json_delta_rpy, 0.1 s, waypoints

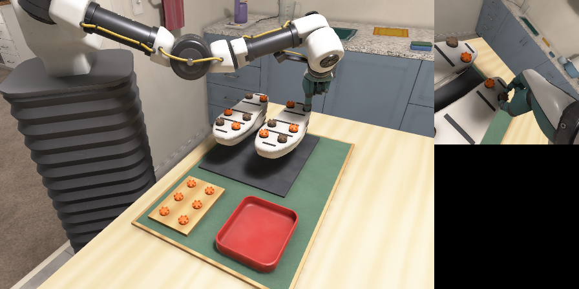R 636 -230 1017, 0 0 -100, 45 89 0, 10, tips 16 30 124, 15 63 126, 7 45 62, -10 42 57, -22 41 51. Base. Camera 217 -991 1445, 15 82 -56, 98 -21 -4

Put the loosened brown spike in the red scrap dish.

{"arm": {"position": {"x": -0.5, "y": -0.2, "z": -0.8}, "rotation": {"roll": 0.1, "pitch": 0.1, "yaw": 0.6}, "grip": 0.00, "thumb": {"thumb_x": -1.0, "thumb_y": 14.0, "thumb_z": -4.0}, "index": {"index_x": 2.8, "index_y": -15.0, "index_z": -5.2}, "middle": {"middle_x": 0.0, "middle_y": 0.0, "middle_z": -0.1}, "ring": {"ring_x": -1.0, "ring_y": 0.9, "ring_z": -0.9}, "little": {"little_x": 0.6, "little_y": -0.7, "little_z": 0.5}}}
